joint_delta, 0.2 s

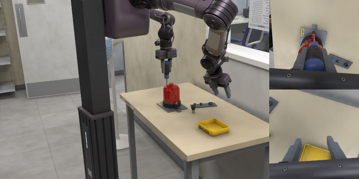R joints 53 71 -101 115 -15 -34 -89, 427 -249 945, 49 13 -86, 25 -97 0, 55. L joints 72 44 -100 105 -72 -18 54, 402 171 976, 0 0 -100, 100 -9 0, 29. Torso joints 921. Base. Camera -651 -1378 1476, 45 84 -31, 87 -49 -5

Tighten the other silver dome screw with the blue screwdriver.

L468505542498478485770471 B500500500
